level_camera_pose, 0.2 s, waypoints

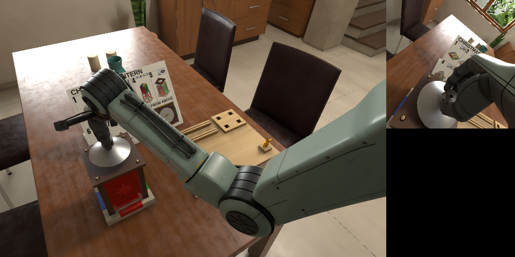R -242 514 491, 0 100 -2, -49 2 87, 25, tips 19 32 148, 31 74 150, 8 78 150, -14 51 67. Base. Camera 809, 1 69 72, 100 -1 0
R440628373500600498451502587025t500500500i500500500m500500500r500500500 B500500500

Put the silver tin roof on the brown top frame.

R440631373500600498451502587010t502518495i498490497m500491496
